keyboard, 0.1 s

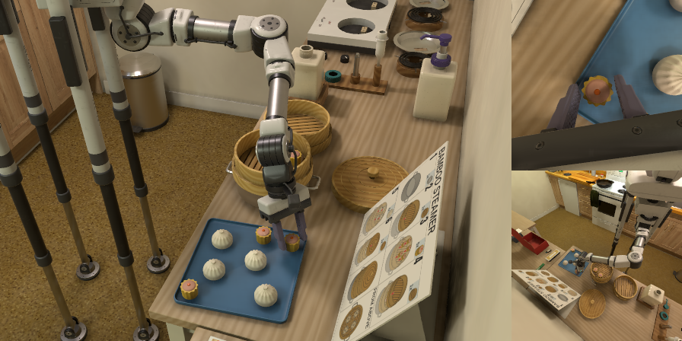R 58 941 880, 18 93 -31, -85 0 -52, 46. Base. Camera 972, -2 64 77, 100 3 0

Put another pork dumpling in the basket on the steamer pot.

> x16
